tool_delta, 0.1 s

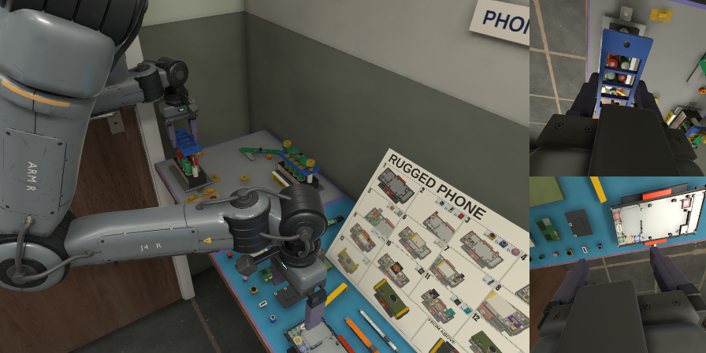R 46 571 389, 0 100 0, 51 0 -86, 94. L -251 560 932, 1 100 0, 86 0 51, 55. Base. Camera 1497, -1 60 80, 100 2 0

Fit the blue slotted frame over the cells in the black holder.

R500500500 L500500506500500500494 B500500500
